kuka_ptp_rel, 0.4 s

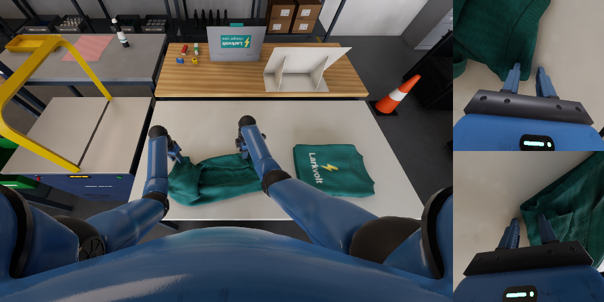R joints -14 30 55 1 -91 -88, 564 -92 17, -12 0 -99, -97 -21 11, 40. L joints 10 17 75 7 -95 -27, 527 268 17, -3 -12 -99, 30 95 -13, 34. Torso joints 736. Base. Head 0 60. Camera 97 0 846, 50 0 -87, 0 -100 0

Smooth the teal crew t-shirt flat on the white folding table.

R: PTP_REL {A1 0.02, A2 0.34, A3 -1.19, A4 0.01, A5 0.82, A6 -0.04}
L: PTP_REL {A1 0.00, A2 0.09, A3 -0.65, A4 -0.01, A5 0.53, A6 -0.06}
